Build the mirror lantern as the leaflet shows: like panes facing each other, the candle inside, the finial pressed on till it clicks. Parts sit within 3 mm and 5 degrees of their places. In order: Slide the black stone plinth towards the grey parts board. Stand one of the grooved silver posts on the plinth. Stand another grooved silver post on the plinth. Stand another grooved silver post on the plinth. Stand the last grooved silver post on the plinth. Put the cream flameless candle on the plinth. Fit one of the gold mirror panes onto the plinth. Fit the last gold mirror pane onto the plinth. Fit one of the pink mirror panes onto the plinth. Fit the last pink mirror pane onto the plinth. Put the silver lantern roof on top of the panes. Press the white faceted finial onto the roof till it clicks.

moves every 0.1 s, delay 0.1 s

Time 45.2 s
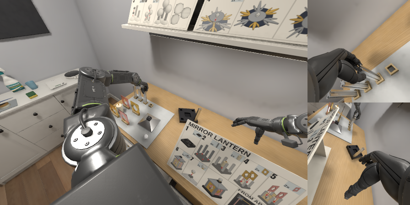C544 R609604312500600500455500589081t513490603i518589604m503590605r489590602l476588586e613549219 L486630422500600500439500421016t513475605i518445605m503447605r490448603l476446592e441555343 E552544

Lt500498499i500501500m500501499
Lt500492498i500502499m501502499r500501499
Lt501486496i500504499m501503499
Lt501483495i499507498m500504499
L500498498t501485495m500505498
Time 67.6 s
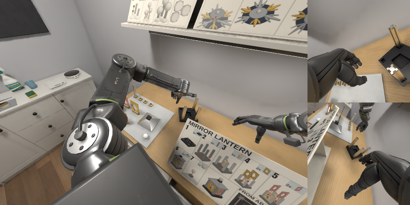C544 R608602312500600500455500589081t513490603i518589604m503590605r489590602l476588586e613548219 L543618384495600503485502401030t512482604i518439605m503439605r489438603l476437592e471547351 E552544

L445497536502510506500
L445497536502509505500
L446497536503509505500
L445498536502509505500
L445498536502510506500
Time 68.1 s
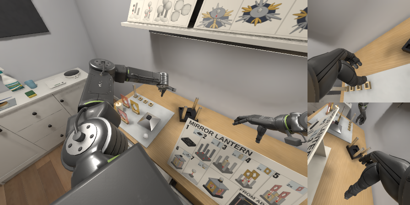C544 R608601312500600500455500589081t513490603i518589604m503590605r489590602l476588586e613547219 L520617400488599507471503404030t512482604i518439605m503439605r489438603l476437592e451550347 E552544

L445498536502510506500
L446498535503510506500
L446498535503509506500
L445497536503509506500
L445497536503510506500
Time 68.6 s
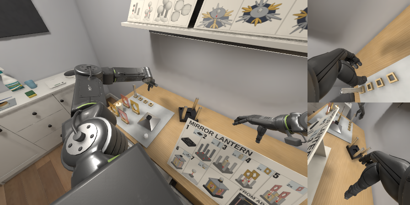C544 R608601312500600500455500589081t513490603i518589604m503590605r489590602l476588586e613548219 L496616417481597512457502410030t512482604i518439605m503439605r489438602l476437592e440553342 E552544

L445497536502510506500
L446497535502510505500
L448498534502509505500
L456499529503508505500
L465501523503506504500
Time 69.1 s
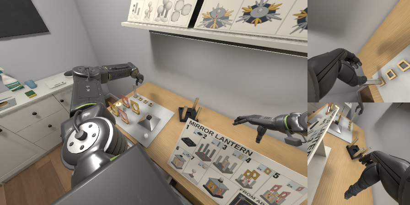C544 R609601312500600500455500589081t513490603i518589604m503590605r489590602l476588586e613548219 L473616433476596517444500417030t512482604i518439605m503439605r489438602l476437592e439553342 E552544

L477504514502504503500
L487507507
L495506502501501501500
hold
hold
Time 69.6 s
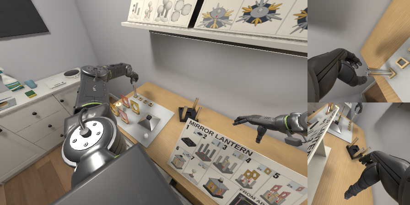C544 R609601312500600500455500589081t513490603i518589604m503590605r489590602l476588586e613548219 L463618440473594520439500421030t512482604i518439605m503439605r489438602l476437592e443555344 E552544

L500499497
hold
hold
hold
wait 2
L501498496
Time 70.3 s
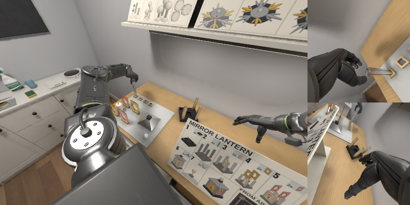C544 R609601312500600500455500589081t513490603i518589604m503590605r489590602l476588586e613548219 L463619440473594521439500421030t512482604i518439605m503439605r489438602l476437592e443555344 E552544

hold
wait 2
L500499498
hold
L500501498
L500504498
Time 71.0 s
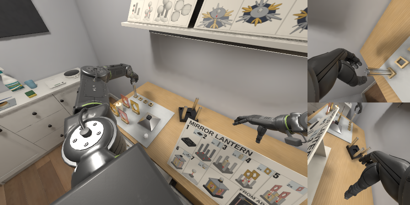C544 R609601312500600500455500589081t513490603i518589604m503590605r489590602l476588586e613548219 L463619440473594521439500421030t512482604i518439605m503439605r489438602l476437592e443555344 E552544

L500510497
L499516497
L500518498
L500516498
L500510498
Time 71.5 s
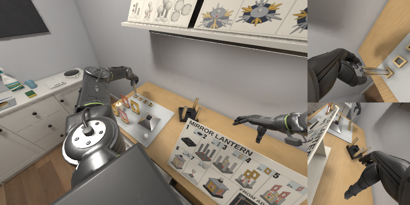C544 R609601312500600500455500589081t513490603i518589604m503590605r489590602l476588586e613548219 L463624440473594521439500421030t512482604i518439605m503439605r489438602l476437592e445556345 E552544

hold
hold
L500499497
Lt500495500i500505500m500505500r500506500l501505500
hold
Li500505500m500505500r500506500
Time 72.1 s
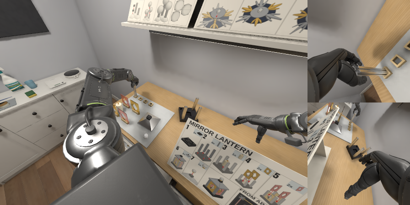C544 R609601312500600500455500589081t513490603i518589604m503590605r489590602l476588586e613548219 L463627440473594521439500421029t512482604i518440605m503439605r489439603l476437592e446557345 E552544

Lt500496500i500505500m500505500r500506500l500505500
Lt500496500i500505500m500505500r500506500l500505500
Li500505500m500505500r500506500l500505500
Lt500496500i500505500m500505500r500506500l500506500
Lt500499500i500501500m500501500l500506500
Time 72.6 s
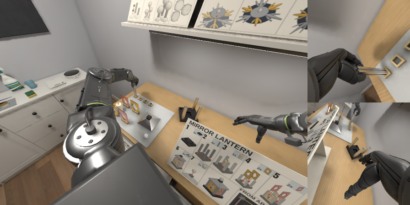C544 R609601312500600500455500589081t513490603i518589604m503590605r489590602l476588586e613548219 L463627440473594521439500421016t512476604i518447606m503447606r489449603l477446592e446557345 E552544

Lt501493498i499503499m500501499
Lt502487496i499506498m501502498
Lt502484495i499508497m501504498
Lt501486496
L500495498t501486496i500510497m500506498r500501500l500501500
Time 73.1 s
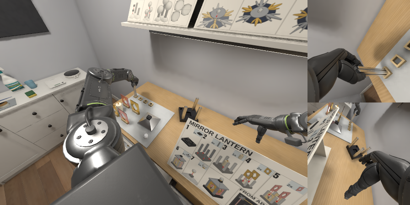C544 R609601312500600500455500589081t513490603i518589604m503590605r489590602l476588586e613548219 L463627440473594521439500421013t513474604i517448606m504448605r489454603l477452592e446557345 E552544

L500488498
L502480497
L504473496500501500500
L511474492500504500500
L523481487500507500500
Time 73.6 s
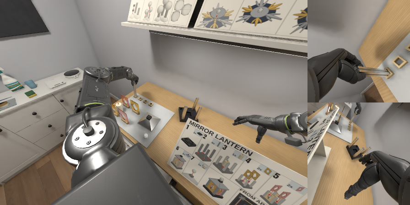C544 R609601312500600500455500589081t513490603i518589604m503590605r489590602l476588586e613548219 L463622440473594521439500421013t513474604i518449606m503448605r489454603l477453592e444556344 E552544

L537490481500511500500
L550495475500514500500
L557497472500517500500
L561497470500518500500e503495503
L563497469500519500500e508495505
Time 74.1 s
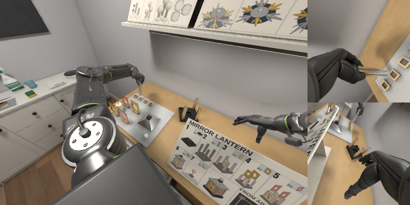C544 R609601312500600499455500589081t513490603i518589604m503590605r489590602l476588586e613548219 L479617433476594525427500432013t513474604i518449606m503448605r489454603l477453592e440554342 E552544

L563498468500519499500e512495506
L563499468500519499500e515497508
L563498469499519499500e519496510
L563498470499519500500e523496510
L562498470499518500500e527496510
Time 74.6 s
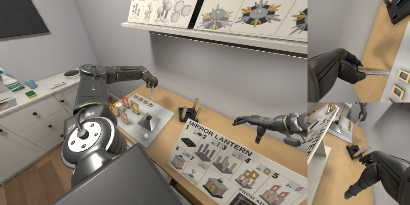C544 R609602312500600500455500589081t513490603i518589604m503590605r489590602l476588586e613548219 L506618420484594531411500454013t513474604i518449606m503448605r489454603l477453592e444553344 E552544

L562498469500518500500e530497510
L562497469500518499500e532496510
L563497469500519499500e536496510
L562498470500519500500
L561497470500518500500
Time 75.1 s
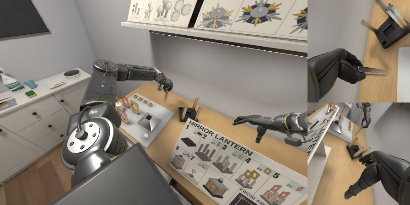C544 R608601312500600499455500589081t513490603i518589604m503590605r489590602l476588586e613547219 L533617408493594534402500480013t513474604i518449606m503448605r489454603l477453592e456550349 E552544

L560498471500518499500
L554499473500516499500
L544501478500513499500
L530505484500509500500
L516510490
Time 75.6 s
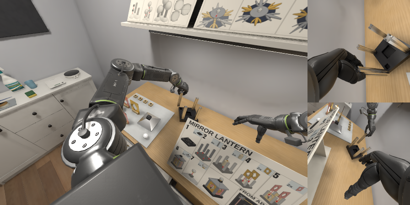C544 R608601312500600500455500589081t513490603i518589604m503590605r489590602l476588586e613547219 L558616397502594534400500505013t513474604i518449606m503448605r489454603l477453592e472551351 E552544

L506510495
hold
hold
hold
hold
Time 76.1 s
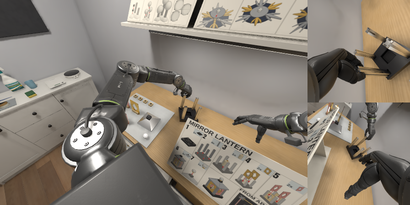C544 R608601312500600500455500589081t513490603i518589604m503590605r489590602l476588586e613547219 L562620395503594534400500509013t513474604i518449606m503448605r489454603l477453592e476553351 E552544

hold
hold
L499499499
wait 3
L500500498500501500500
L501500497500502500500
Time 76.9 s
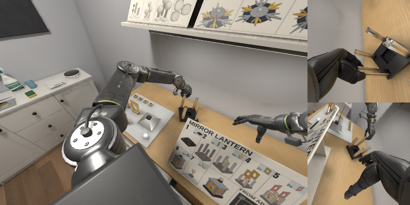C544 R608601312500600500455500589081t513490603i518589604m503590605r489590602l476588586e613547219 L562620396503594534400500509013t513474604i518449606m503448605r489454603l477453592e476553351 E552544

L502501496
L502501496500502500500
L501501497
L500501498m500504499
L500501498
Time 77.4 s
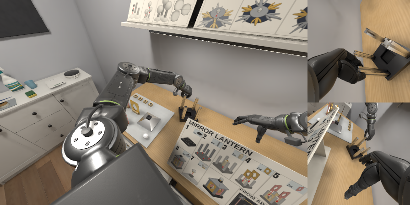C544 R608601312500600500455500589081t513490603i518589604m503590605r489590602l476588586e613547219 L563621395504594534401500512013t513474604i518449606m503448605r489454603l477453592e476554351 E552544

L500502498
L500502498
L499502498
L499503499500500499500
L498504500499500499500
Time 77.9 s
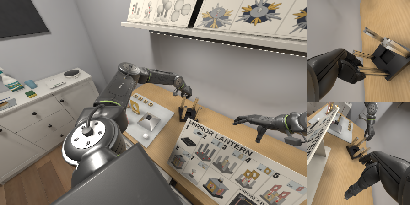C544 R608601312500600500455500589081t513490603i518589604m503590605r489590602l476588586e613547219 L563622395504594534401500512013t512474604i518449606m503448606r489454603l477453592e477555351 E552544

L498504500498500499500
hold
hold
hold
L499500499
L499497499e503495500
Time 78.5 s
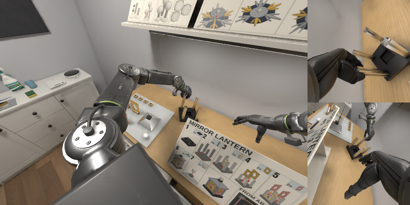C544 R608601312500600500455500589081t513490603i518589604m503590605r489590602l476588586e613547219 L563622396505595532401502512012t511474604i518449606m503448606r489454603l477453592e477556352 E552544

L500494499t504486496m500506498e501494499
L500492498
L500492498
hold
hold
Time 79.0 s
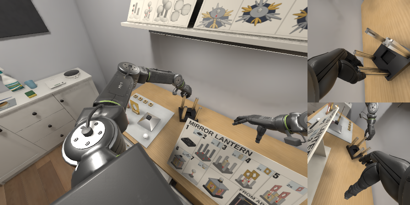C544 R608602312500600499455500589081t513490603i518589604m503590605r489590602l476588586e613547219 L562621395505595532401501512013t513474604i518449606m503449606r489454603l477453592e476554351 E552544

Lt500486495m501504498
hold
hold
L499499498500501500500
L499500499
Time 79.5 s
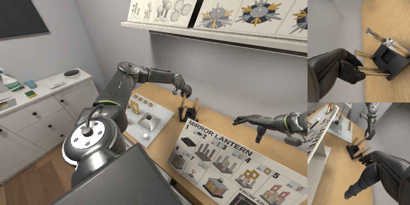C544 R608602312500600500455500589081t513490603i518589604m503590605r489590602l476588586e613547219 L562620396505595532401501512013t512474604i518449606m504448606r489454603l477453592e476554351 E552544

L499500500501502500500
L499501500501502500500
L499501499500502500500
hold
L500501498
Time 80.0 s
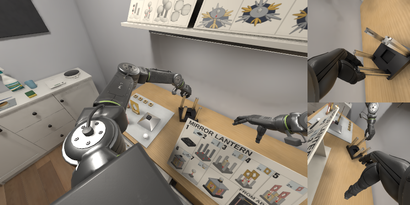C544 R608601312500600500455500589081t513490603i518589604m503590605r489590602l476588586e613547219 L562621396506595532401501514013t512474604i518449606m504448606r489454603l477453592e476555351 E552544

L500501498
L500502498
L500502498
L500503497502500500500
L500503496t502487496i499510496m500506497
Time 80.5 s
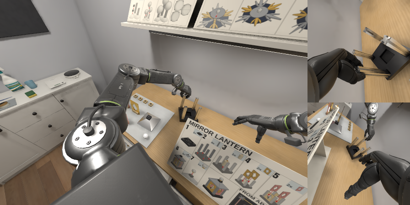C544 R608601312500600500455500589081t513490603i518589604m503590605r489590602l476588586e613547219 L562622396506595532401501515013t512474604i518449606m504448606r489454603l477453592e477556351 E552544

L500503496502500501500
hold
hold
hold
L499499499
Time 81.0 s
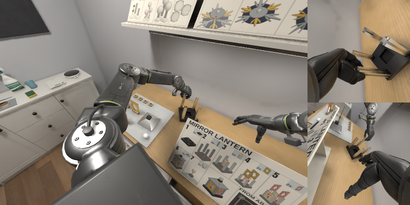C544 R608602312500600500455500589081t513490603i518589604m503590605r489590602l476588586e613548219 L563623396505594534401500515012t511474604i518449605m503448605r489454603l477453592e477556352 E552544

L499496498t504486496i499509497m500505498
L499493499
L500491498
L500492498
hold
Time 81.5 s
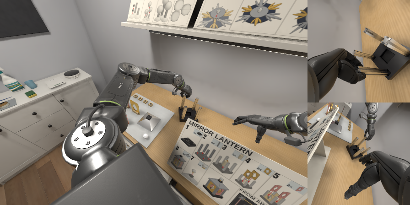C544 R608602312500600499455500589081t513490603i518589604m503590605r489590602l476588586e613547219 L563621396505594534401500515013t514474604i517449605m503449605r489454603l477453592e476555351 E552544

hold
hold
Lt500486496m500504499
hold
L499499498500501500500
L499500498499501501500
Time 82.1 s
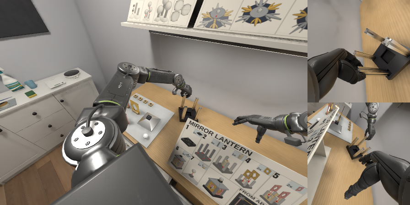C544 R608602312500600500455500589081t513490603i518589604m503590605r489590602l476588586e613547219 L563620396505594534401500515013t513474604i517449605m503449605r489454603l477453592e476555351 E552544

L500501498
L500501498499501502500
L500501498
L500501498
L500501498
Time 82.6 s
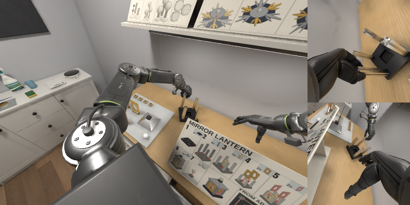C544 R608601312500600500455500589081t513490603i518589604m503590605r489590602l476588586e613547219 L562621396504595532401498516013t512474604i517449605m503449606r489454603l477453592e477555351 E552544

L500501498
L500501498
L500502498
L499503498
L499504498
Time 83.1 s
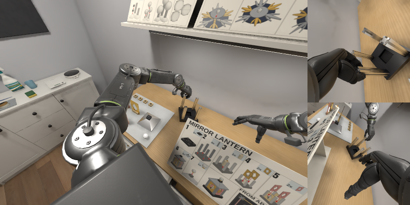C544 R608601312500600500455500589081t513490603i518589604m503590605r489590602l476588586e613547219 L563622396504595532401498516013t512474604i517449605m503449606r489454603l477453592e478556351 E552544

hold
hold
hold
L500502498
L500504498
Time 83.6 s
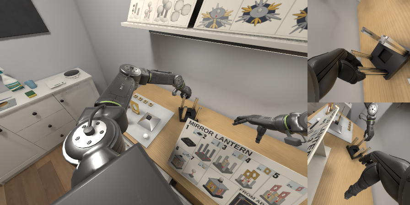C544 R608601312500600500455500589081t513490603i518589604m503590605r489590602l476588586e613547219 L562624396504595532401498516013t512474604i517449605m503449605r489454603l477453592e478556351 E552544

L500506498500499500500
L499507498t500489497i500507498m500503499
Lt500496499i500502499m500501499
Lt500501500i500499500m500499500r500499500l500499500
Lt500501500i500499500m500499500r500498500l500498500
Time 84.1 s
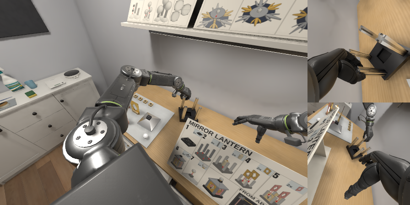C544 R608601312500600500455500589081t513490603i518589604m503590605r489590602l476588586e613547219 L562626396504595532401499516014t512475604i517448605m503448605r489454603l477453592e478558351 E552544

L500500498t500502500i500498500m500498500r500497500l500497500
Lt500502500i500498500m500497500r500497500l500497500
Lt501506500i500494500m500494500r500493500l500494500
Lt501506500i500492500m500492500r500487500l500490500
Li500494500l500492500
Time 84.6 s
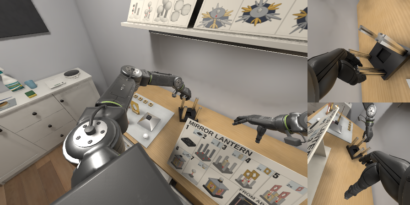C544 R608602312500600499455500589081t513490603i518589604m503590605r489590602l476588586e613547219 L562627395503595532401498516023t512479604i517444606m503443605r489449603l477447592e478558351 E552544

Lt500502500m501497500l500492500
Ll500495500
hold
L500498498
L500492498
L499484498
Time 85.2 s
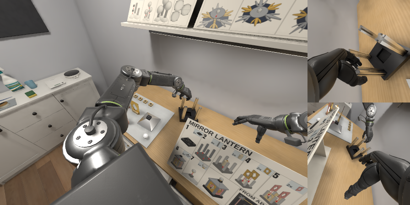C544 R608601312500600500455500589081t513490603i518589604m503590605r489590602l476588586e613547219 L562627395504595532401498516031t513483604i517439606m504439605r489439603l477437592e478558351 E552544

L496474500500499500500e496487501
L492468503500497500500t500502500i500498500m500498500r500497500l500497500e492482501
L483470510500492499500t500508500i500492500m500492500r500492500l500492500
L472478516499488498500t500512500i500488500m500488500r500488500l500488500
L460489524498483497500
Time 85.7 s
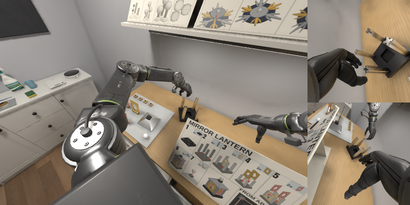C544 R608601312500600500455500589081t513490603i518589604m503590605r489590602l476588586e613547219 L560617397503595532401499512035t513485605i517437606m504436606r489436603l477434592e475552351 E552544

L452496529497480497500
L447501531497478497500
L445502531497477497500
L445503528497477497500e474500496
L445502526497477496500e475500495
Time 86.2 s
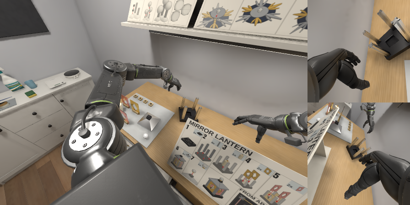C544 R608601312500600500455500589081t513490603i518589604m503590605r489590602l476588586e613547219 L541615409498596528401503483055t513495605i517427606m504427605r489427603l477425592e462552350 E552544

L445502522497477496500e475500494
L445503519497477497500e475502493
L445503516497477497500e475502492
L445502513497477497500e474502491
L445502508497477497500e474503490
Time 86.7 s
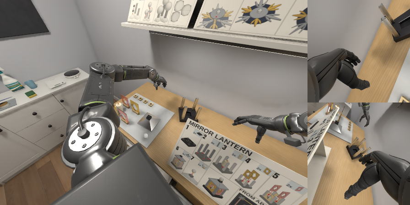C544 R608602312500600500455500589081t513490603i518589604m503590605r489590602l476588586e613548219 L515617420495597522415507448055t513495605i517427606m504427605r489427603l477425592e448553346 E552544

L445502504497477497500e473503488
L445502499497477497500
L445502496497477497500
L445503491497477497500
L445503488497477496500
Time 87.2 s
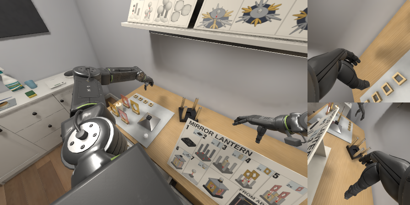C544 R608602312500600500455500589081t513490603i518589604m503590605r489590602l476588586e613548219 L493618422493599515436508424055t513495605i517427606m504427605r489427603l477425592e437554341 E552544

L444503483497477496500e467510474
L444503480496477497500e467512471
L445502476496477497500e469512471
L445503474496477497500e470509468
L445503471497477497500e471508466
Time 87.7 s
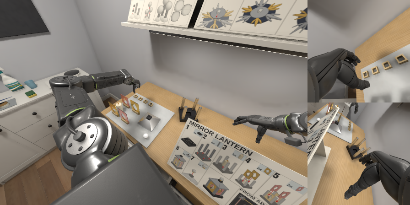C544 R609601312500600500455500589081t513490603i518589604m503590605r489590602l476588586e613548219 L469620415495600508466506406055t513495605i517427606m504427605r489427603l477425592e422558329 E552544

L445503469497477497500e473510464
L445503467497477497500
L447505467496478497500
L456511471497482497500
L466518477497486498500
